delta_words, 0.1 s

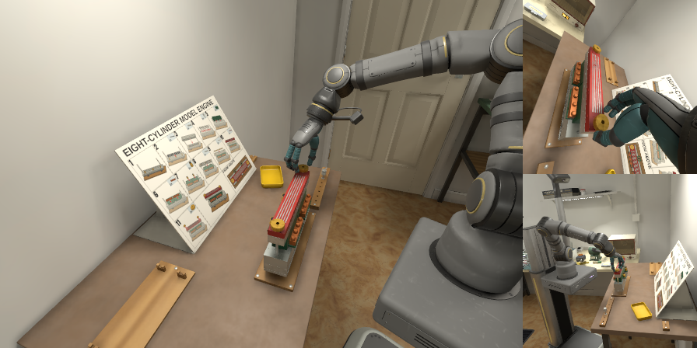R 101 345 574, 0 100 1, -84 1 -55, 35, tips 13 15 105, 20 63 105, 5 63 105. Base. Camera 521, -1 54 84, 100 1 0

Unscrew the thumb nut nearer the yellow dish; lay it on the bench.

R right 1 down 2 away 1 cw 39 close 1t500500500i500500500m500500500 B500500500
